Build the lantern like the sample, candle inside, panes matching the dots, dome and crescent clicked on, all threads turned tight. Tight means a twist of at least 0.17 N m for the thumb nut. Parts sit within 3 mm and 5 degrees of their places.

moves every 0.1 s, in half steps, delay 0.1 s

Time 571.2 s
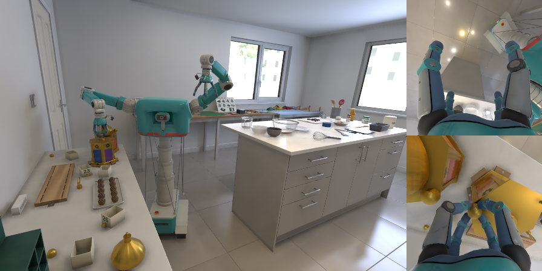C515 R325599594500600500491500400020t500484623i517500623m500518623r483500623e277534648 L504523587500600501400500495126t500573623i573500623m500427623r427500623e541502640

R498498502500606500500r522500487
R498498502500606500500m500477487r521500488
R498496502500606500500
R498496502500606500500
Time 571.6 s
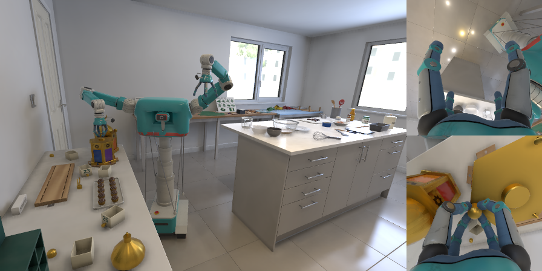C515 R325599594501600500422501437019t500485622i516500623m500516623r484500622e277534648 L504523587500600501400500495126t500573623i573500623m500427623r427500623e541502640

R498498502500606502500
R498498502500606502500
R498496502500606500500
R498496502500606500500e502492502
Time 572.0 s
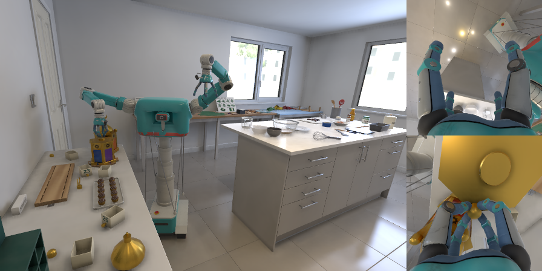C515 R325599594501600500401501512019t500484622i516500622m500516623r484500622e277534648 L504523587500600501400500495126t500573623i573500623m500427623r427500623e541502640

R498498502500606502500
R499498504500606502500
R499498504500606500500
R499498504500606500500
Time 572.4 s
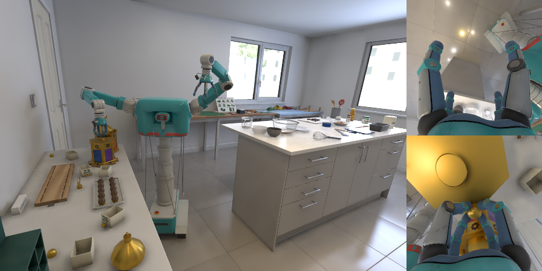C515 R325599594501600500440500580018t500484622i516500622m500516623r484500622e278533648 L504523587500600501400500495126t500573623i573500623m500427623r427500623e541502640

R499496504500606500500
R499498504500606502500
R499498504500606502500
R501498504500604500500
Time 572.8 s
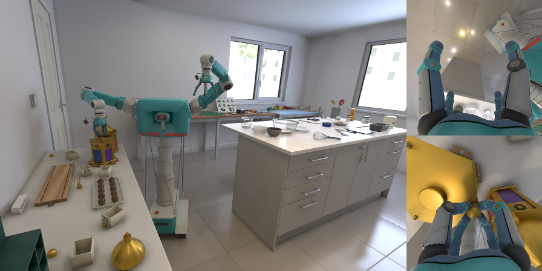C515 R325599594500600499515500599018t500484622i516500622m500516623r484500622e278534648 L504523587500600501400500495126t500573623i573500623m500427623r427500623e541502640

R501498504500604500500
R501498504500606500500
R501498504500606500500
R501498504500606500500
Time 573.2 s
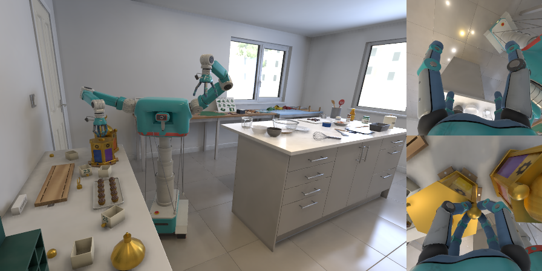C515 R325600594500600499582500558018t500484622i516500622m500516623r484500622e277534648 L504523587500600501400500495126t500573623i573500623m500427623r427500623e541502640

R500498502500606500500
R500498502500606500500t500514492m501478488
R500498502500606500500
R500498502500598500500e502492500
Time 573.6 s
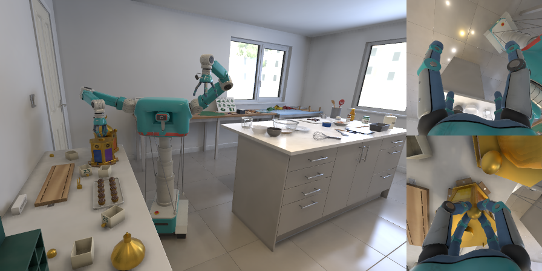C515 R325600594500600499598500482019t500485622i516500622m500516623r484500623e277534648 L504523587500600501400500495126t500573623i573500623m500427623r427500623e541502640

R500498502500560500500
R500498502500522500500
hold
hold
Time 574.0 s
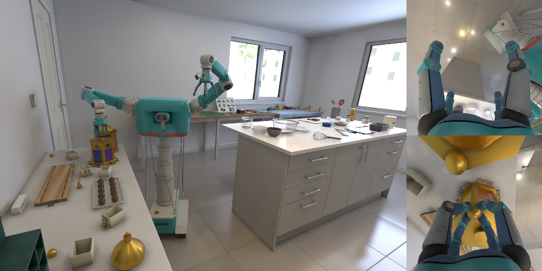C515 R325600594500600499585500447018t500485622i516500622m500517623r484500622e278533648 L504523587500600501400500495126t500573623i573500623m500427623r427500623e541502640

R500498502500496500500t500511494i483500491m501483491r516500491
R500498502500494500500t500504499i494500498m500494498r506500498
R500498502500490500500t500499500i501500500m500501500r499500500
R500498502500482500500t500498500i502500500m500502500r498500500
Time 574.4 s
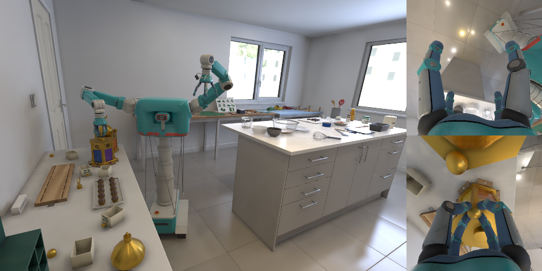C515 R325600594500600500586500450020t500484623i516500623m500517623r483500623e278533648 L504523587500600501400500495126t500573623i573500623m500427623r427500623e541502640

R500498502500466500500t500497500i503500500m500503500r497500500
R500498502500450500500t500496500i504500500m500504500r497500500
R500498500500426500500
R500498500500404500500i503500500r498500500
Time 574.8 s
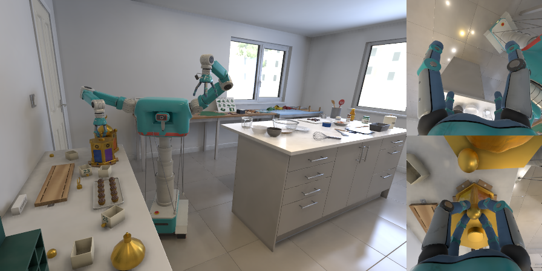C515 R325600594500600500598500479027t500480623i520500623m500521623r480500623e278533647 L504523587500600501400500495126t500573623i573500623m500427623r427500623e541502640

R500496500500396500500t500498500i502500500m500502500r498500500
R500496502500394500500i502500500
R498498502500394500500
R498498502500396500500t500499500r499500500
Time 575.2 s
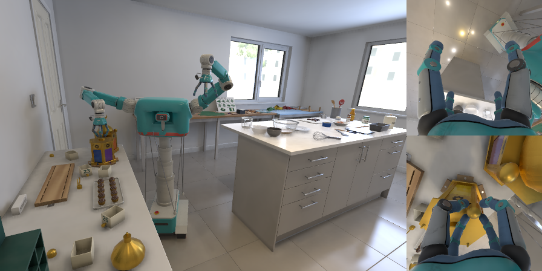C515 R325600594500600500584500554032t500478623i522500623m500523623r478500623e278533648 L504523587500600501400500495126t500573623i573500623m500427623r427500623e541502640

R500496500500394498500
R500496502500394500500
R500498502500394500500
R500498502500394500500
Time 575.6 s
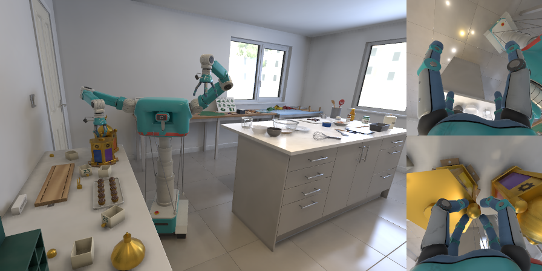C515 R325599594500600499520500598033t500477623i523500623m500523623r477500623e277534648 L504523587500600501400500495126t500573623i573500623m500427623r427500623e541502640

R500498500500396500500
R500498500500394500500
R500498502500394500500
R500496502500394500500
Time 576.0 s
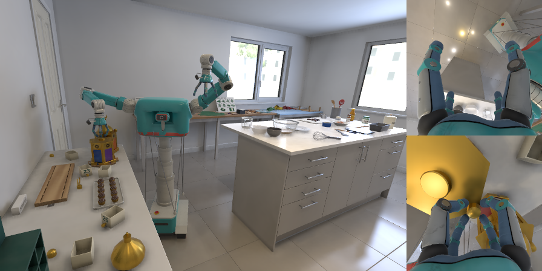C515 R325599594500600500443500582033t500477623i523500623m500523623r477500623e277534648 L504523587500600501400500495126t500573623i573500623m500427623r427500623e541502640

R500496502500394500500
R500498500500394498500e502494502
R500498500500394498500
R500496500500396500500
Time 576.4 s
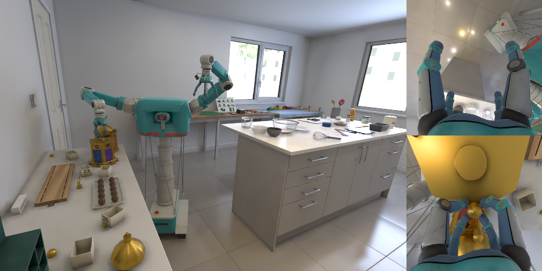C515 R325599594501600499401501516033t500477623i523500623m500523623r477500623e278533648 L504523587500600501400500495126t500573623i573500623m500427623r427500623e541502640

R498498502500396500500
R498498502500394500500
R500496502500394500500
R500496502500394500500
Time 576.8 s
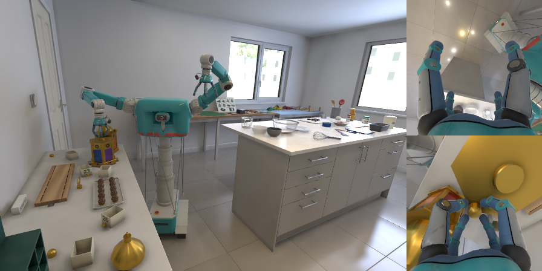C515 R325599594500600500419500441033t500477623i523500623m500523623r477500623e278534648 L504523587500600501400500495126t500573623i573500623m500427623r427500623e541502640

R500498500500394500500
R500498502500394500500
R500498502500394500500
R500498502500394500500
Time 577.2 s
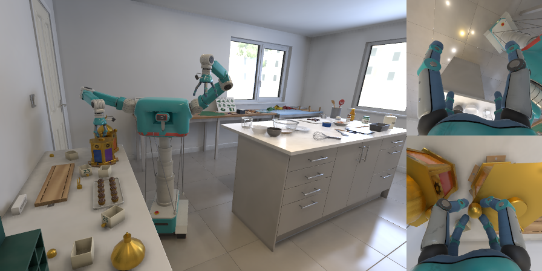C515 R325599594500600500487500401033t500477623i523500623m500523623r477500623e277534648 L504523587500600501400500495126t500573623i573500623m500427623r427500623e541502640

R500498500500394500500
R500496500500402500500
R500496500500438500500
R500498502
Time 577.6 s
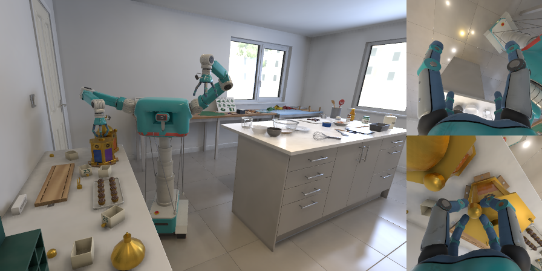C515 R325599594500600499552499415033t500477623i523500623m500523623r477500623e277534648 L504523587500600501400500495126t500573623i573500623m500427623r427500623e541502640

hold
hold
R500498500500502500500t500503500i496500500m500495499r504500500
R500498500500504500500t500504500m500494499r505500500
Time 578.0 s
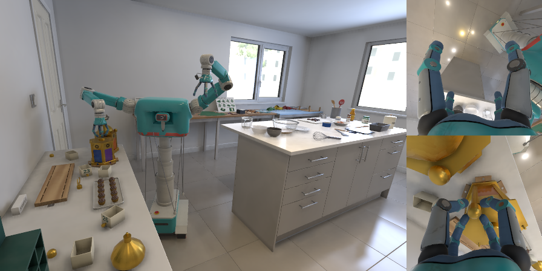C515 R325599594500600500559500420032t500478623i522500623m500523623r477500623e277534648 L504523587500600501400500495126t500573623i573500623m500427623r427500623e541502640

R500498500500510500500i496500500m500494500r505500500
R500498502500518500500t500504500i495500500m500495500r505500500
R500496502500534500500t500504500m500496500r505500500
R498496502500552500500t500504500i495500500m500500499r503500500
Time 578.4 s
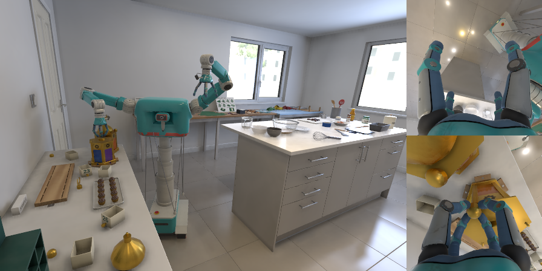C515 R325599594500600500546500411022t500482623i518500623m500518624r482500624e277534648 L504523587500600501400500495126t500573623i573500623m500427623r427500623e541502640

R498498502500576500500t500502499i496500498m500495498r505500498e502490502
R500498500500594500500t500507496i487500494m500486493r513500493
R500498500500604500500t500510494i483500490m500481490r518500490
R498498502500606500500t500510495i484500491m500483491r517500491
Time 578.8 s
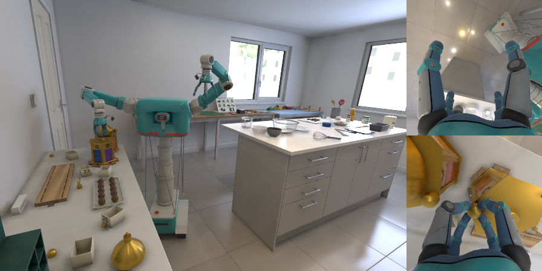C515 R325599594501600500482500402019t500484622i517500623m500517623r484500623e278533647 L504523587500600501400500495126t500573623i573500623m500427623r427500623e541502640

R500496502500606500500m500484492
R500496502500606500500i483500491m500483491r517500491
R498496502500606500500i485500492m500484492r516500492
R498496502500606502500
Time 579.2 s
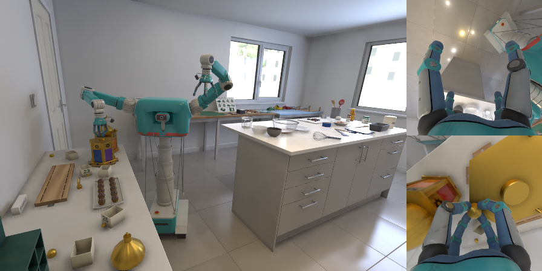C515 R325599594501600500417501445019t500484622i516500623m500516623r484500623e278533648 L504523587500600501400500495126t500573623i573500623m500427623r427500623e541502640

R500496502500606502500t500510495i483500491m500483491r517500491
R500498502500604500500t500511494i481500490m500481490r519500490
R498498502498604500500t500510495i483500491m500483492r517500491
R498496502500606500500t500509496i485500492m500484493r516500492
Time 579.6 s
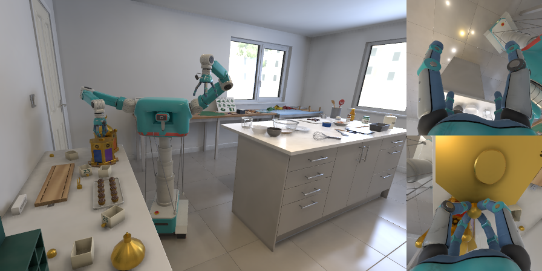C515 R325599594500600499402501521019t500484622i516500623m500516623r484500623e278534648 L504523587500600501400500495126t500573623i573500623m500427623r427500623e541502640

R500496502500606500500t500510495i483500491m500483492r517500491
R500498502500606500500t500512494i481500490m500481490r519500490
R498498502500606500500t500510495i483500491m500483491r517500491
R498496502500606500500t500509495i485500492m500485492r516500492
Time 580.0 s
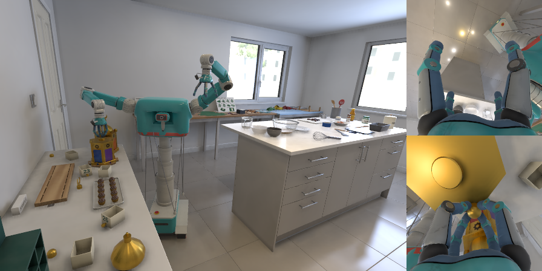C515 R325599594501600500439501579019t500484622i516500623m500516623r484500623e277534648 L504523587500600501400500495126t500573623i573500623m500427623r427500623e541502640

R500498502500606502500t500510495i484500491m500484491r517500491
R500498502500606502500t500512494i481500490m500481490r519500489
R498496502500606500500t500510495i484500492m500484492r517500491
R498498502500606500500i485500492m500485492r516500491
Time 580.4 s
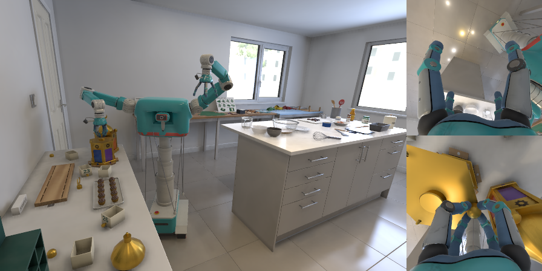C515 R325599594500600500524500597019t500484622i516500622m500516623r484500623e277534648 L504523587500600501400500495126t500573623i573500623m500427623r427500623e541502640

R500498502500606500500i484500492m500484492r517500491e502492500
R500498502500606500500t500512494i482500490m500481490r519500489
R498498502500606500500t500513493i480500488m500479488r521500488
R498498502500606500500t500509495i485500492m500485492r516500492
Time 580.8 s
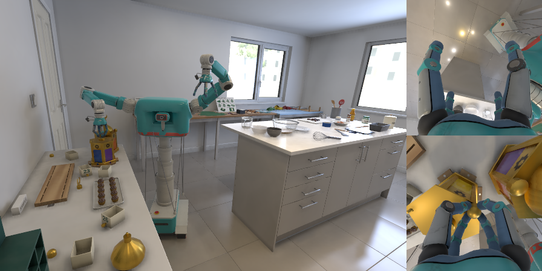C515 R325600594501600500587500550019t500484622i516500622m500516623r484500623e278533648 L504523587500600501400500495126t500573623i573500623m500427623r427500623e541502640

R500496502500606500500t500510495i484500492m500484492r517500491
R500496502500604500500t500511494i482500490m500481490r519500489
R500498502500604500500t500509495i485500492m500484492r516500491
R500498502500598500500t500509496r516500492
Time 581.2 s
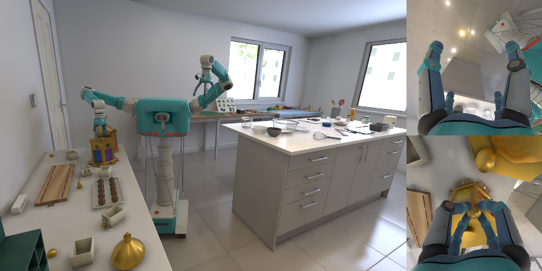C515 R325600594501600499596499473019t500484622i516500622m500516623r484500623e278533648 L504523587500600501400500495126t500573623i573500623m500427623r427500623e541502640

R500496502500562500500
hold
R500498502500504500500
hold
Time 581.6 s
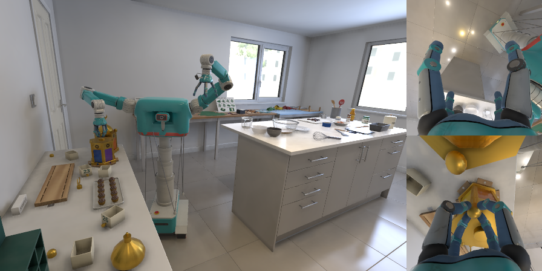C515 R325600594501600499585499448019t500484622i516500622m500516623r484500623e278533648 L504523587500600501400500495126t500573623i573500623m500427623r427500623e541502640

hold
R500498502500498500500t500507496i488500494m500488494r512500494
R500498502500494500500t500502499i496500498m500496498r504500498
R500498502500490500500t500499500i501500500m500501500r499500500
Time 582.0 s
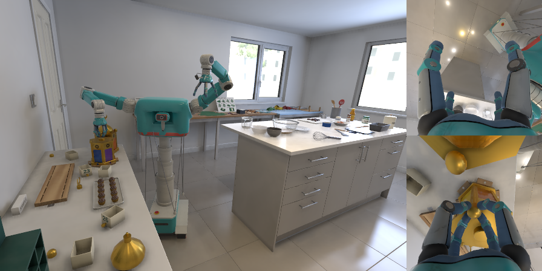C515 R325600594501600499586499449020t500483622i516500623m500517623r483500623e278533648 L504523587500600501400500495126t500573623i573500623m500427623r427500623e541502640

R500498502500482500500t500498500i502500500m500502500r498500500
R500498502500466500500t500497500i503500500m500503500r497500500
R500498500500448500500t500496500i504500500m500504500r497500500
R498496500500426500500t500497500m500503500r497500500
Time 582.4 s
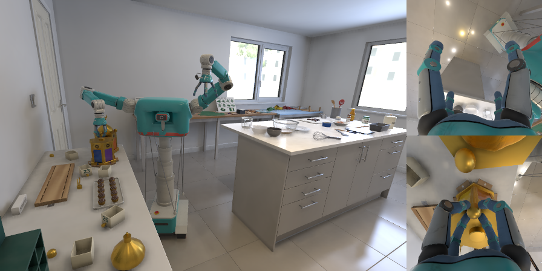C515 R325600594501600499596499473026t500480622i519500623m500520623r480500623e278534648 L504523587500600501400500495126t500573623i573500623m500427623r427500623e541502640

R498496502500406500500i503500500m500503500r497500500
R500498502500396500500t500499500
R500498502500394500500t500499501
R500498500500394500500t500499501m500501500
